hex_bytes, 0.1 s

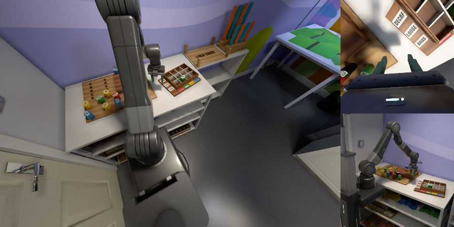R -94 607 646, 0 100 0, 99 0 -12, 58. Base. Camera 720, 0 86 51, 100 0 0

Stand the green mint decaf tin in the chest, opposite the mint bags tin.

75F6F07FA800800800789800800800
